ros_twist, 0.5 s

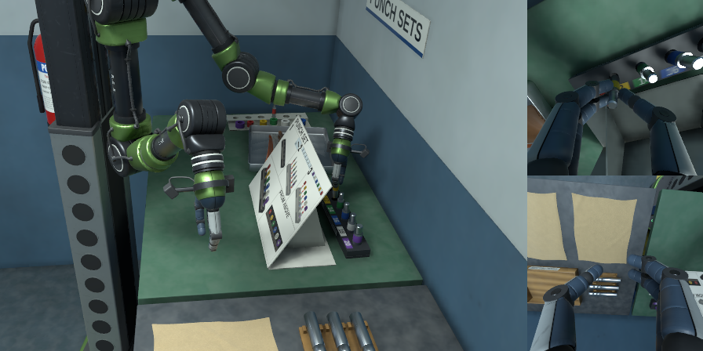R 307 -478 1138, 0 0 -100, -37 93 0, 34, tips 0 -26 146, 12 25 147, -12 25 147. L 604 127 917, 0 1 -100, -21 -98 -1, 7, tips 0 13 145, 12 -11 146, -12 -11 147. Base. Camera 453 -1310 1798, -5 85 -52, 100 8 4

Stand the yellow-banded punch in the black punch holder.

right_twist: {linear: {x: 0.000, y: 0.000, z: 0.000}, angular: {x: 0.00, y: 0.00, z: 0.00}}
right_gripper: {position: 0.034}
right_thumb: {thumb_x: 0.000, thumb_y: 0.000, thumb_z: 0.000}
right_index: {index_x: 0.000, index_y: 0.000, index_z: 0.000}
right_middle: {middle_x: 0.000, middle_y: 0.000, middle_z: 0.000}
left_twist: {linear: {x: 0.001, y: 0.001, z: -0.010}, angular: {x: 0.04, y: 0.03, z: 0.01}}
left_gripper: {position: 0.000}
left_thumb: {thumb_x: 0.000, thumb_y: 0.000, thumb_z: 0.000}
left_index: {index_x: 0.000, index_y: 0.002, index_z: -0.002}
left_middle: {middle_x: 0.000, middle_y: 0.004, middle_z: -0.001}
cmd_vel: {linear: {x: 0.000, y: 0.000}, angular: {z: 0.000}}
